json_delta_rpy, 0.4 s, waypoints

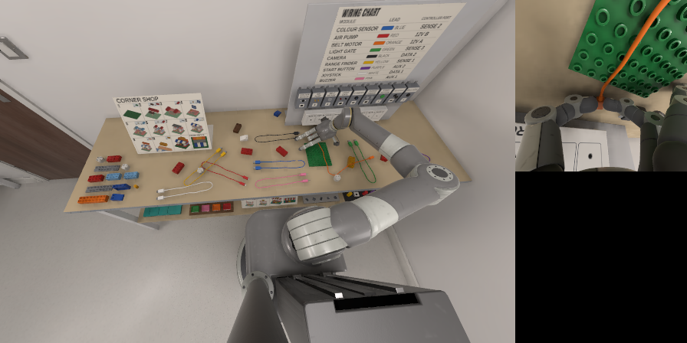R 651 -229 6, 35 27 -90, -47 88 8, 7, tips 0 -17 156, 30 120 161, 0 13 159, -30 108 170. Base. Head -4 62. Camera 4 152 824, 47 -3 -88, -7 -100 0

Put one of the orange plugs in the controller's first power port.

{"arm": {"position": {"x": -7.8, "y": -1.0, "z": 8.7}, "rotation": {"roll": -0.6, "pitch": -0.5, "yaw": -0.1}, "grip": 0.00, "thumb": {"thumb_x": 0.0, "thumb_y": 15.0, "thumb_z": -8.7}, "index": {"index_x": 0.0, "index_y": -8.2, "index_z": 6.5}, "middle": {"middle_x": 0.0, "middle_y": -23.4, "middle_z": -15.1}, "ring": {"ring_x": 0.0, "ring_y": 0.8, "ring_z": -0.4}}, "head": {"pan": 0.1, "tilt": 0.0}}
